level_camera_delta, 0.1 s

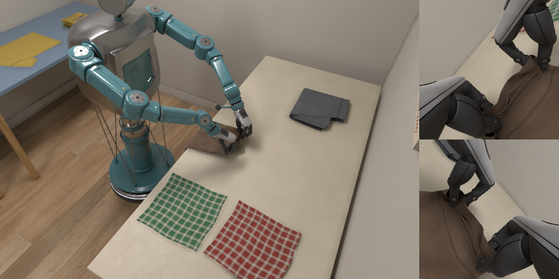R 90 1027 961, 5 100 0, 98 -5 -17, 0, tips 16 36 125, 21 52 126, 3 50 125. L 168 1026 1059, 3 100 -5, -64 5 76, 0, tips 17 -37 125, 22 -52 126, 3 -49 125. Base. Camera 1852, 0 71 71, 100 0 0

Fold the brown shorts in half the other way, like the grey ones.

R499502497499501500500t503534484i498478489m501491495 L502502502500499500500t502468485i497524488m502509494 B500500500
